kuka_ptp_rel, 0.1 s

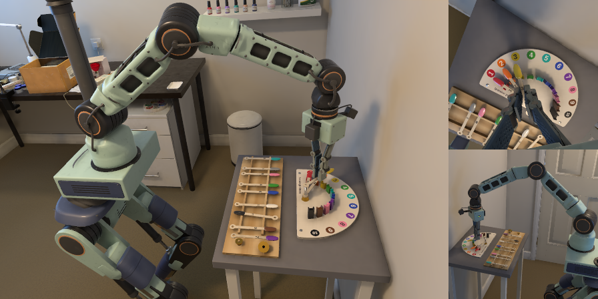R joints 12 47 23 74 -19 63 -32, 629 15 76, -1 0 -100, 71 -71 0, 7. Torso joints 294. Base. Camera 549 -745 648, -20 82 -54, 98 17 -10

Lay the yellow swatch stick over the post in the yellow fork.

PTP_REL {A1 -0.02, A2 0.13, A3 -0.04, A4 0.03, A5 -0.03, A6 -0.16, A7 0.02}
GRIP(0.0)
